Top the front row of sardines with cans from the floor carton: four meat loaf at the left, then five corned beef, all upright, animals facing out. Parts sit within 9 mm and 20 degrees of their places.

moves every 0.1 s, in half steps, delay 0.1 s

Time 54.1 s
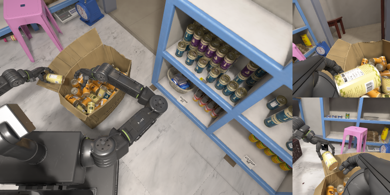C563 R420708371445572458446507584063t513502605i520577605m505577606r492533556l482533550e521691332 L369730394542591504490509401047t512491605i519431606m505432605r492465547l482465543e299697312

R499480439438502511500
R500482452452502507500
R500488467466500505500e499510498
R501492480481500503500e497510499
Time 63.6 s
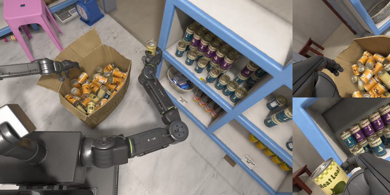C563 R522685417473523593596499528047t513510605i520570605m505569605r491536547l482535543e540689303 L402727403496600506445503416068t513501604i520420606m505420605r492466556l482467550e329664345

R613472513514552503500e486512530 L508508512469470508500
R607474507513550501500e484510534 L506504506482482505500
R584478505511540502500
R550486501t502535489m500482495
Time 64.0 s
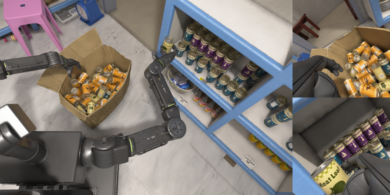C563 R542681420501516599600499499047t515510605i520570605m505569605r491536547l482535543e538691308 L403728405492599488459486410068t513501604i520420606m505420605r492466556l482467550e336663348

R521492499503512501500
hold
hold
hold
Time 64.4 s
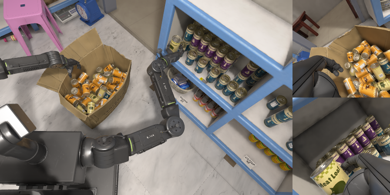C563 R547680420509514599600500491047t514510605i520570605m505569605r491536547l482535543e537691309 L403728405492599488460486410068t513501604i520420606m505420605r492466556l482467550e336663348

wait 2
R497496499 L497500499
R497494499 L494500499
hold
Rt501535490
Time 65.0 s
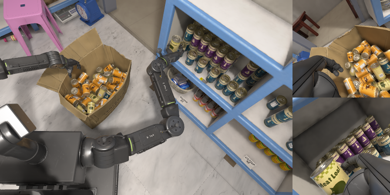C563 R547680420509514599600500491047t514510604i520570605m505569605r491536547l482535543e537691309 L403729405492599488460486410068t513501604i520420606m505420605r492466556l482467550e336663348

hold
hold
R515500519
R533504541499500498500
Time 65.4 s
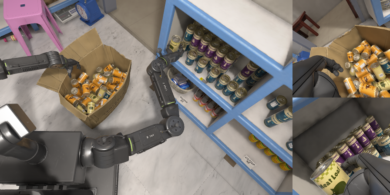C563 R547680421509514599600500491047t512510604i520570605m505569605r491536547l482535543e537692309 L403729405492599488460486410068t513501604i520420606m505420605r492466556l482467550e335663348

R552508562
R560512571497500499500
R560514571497500499500
R551516565
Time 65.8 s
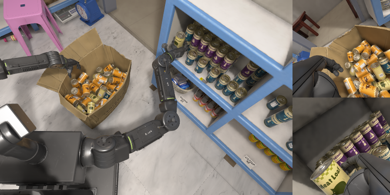C563 R557682432509516598600500491047t512510604i520570605m505569605r491536547l482535543e531693319 L403729405492599488460486410068t513501604i520420606m505420605r492466556l482467550e336663348

R534514545499500498500
R517510527
R505504511
R500502504t503527494i499488499m500486497
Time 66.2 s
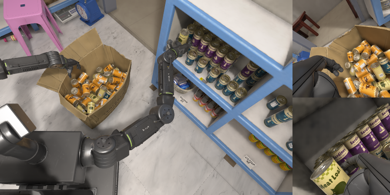C563 R562684439509516598600499491047t512510604i520570605m505569605r491536547l482535543e527693325 L403729405492599488460486410068t513501604i520420606m505420605r492466556l482467550e335663348

Rt501509499i500496500m500495499
Rt500499500i500501500m499500500
Rt499499500i500501500m499501500
Rt499499500i500502500m500502500
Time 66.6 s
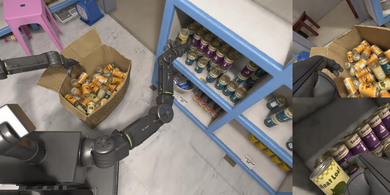C563 R562685439509516598600499491051t512507604i521571605m505571605r491536547l482535543e527693325 L403729405492599488460486410068t513501604i520420606m505420605r492466556l482467550e336663348

R499498498t500499500i500502500m500502500
Rt500495500i500505500m500505500r500499501l500500501
Rt500493500i499507500m500507500l500500502
Rt501495500i499504500m500504500r500500504l501498504
Rt501499500i499500500m501500500r500499503l500499503
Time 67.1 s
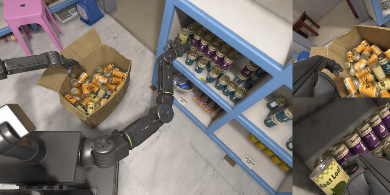C563 R562685439509517598600499491063t512502604i520577605m505577605r491535548l481535544e527693325 L403729405492599488460486410068t513501604i520420606m505420605r492466556l482467550e335663348

Ri500498500r500499506l501499504
R499496498t500501500
Rr500500504l501499502
Rt500501500
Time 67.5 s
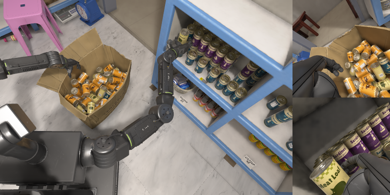C563 R562685439509517598600499491062t513502604i520576605m506576606r491534554l482533549e527693325 L403729405492599488460486410068t513501604i520420606m505420605r492466556l482467550e335663348

R499496498l500500501
Rl500500501
R498496497
R496494483
R494492468e524496470
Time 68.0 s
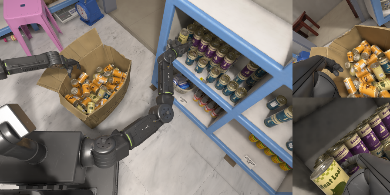C563 R562685438509517598600499491061t513502604i520576605m506576606r491534555l482533550e527693325 L403729405492599488460486410068t513501604i520420606m505420605r492466556l482467550e335663348

R481492448
R463490431500498500500t500497500i500503500m500503500
R429492422497492499500t500495500i500506500m500506500
R397488424497484499500i500505500
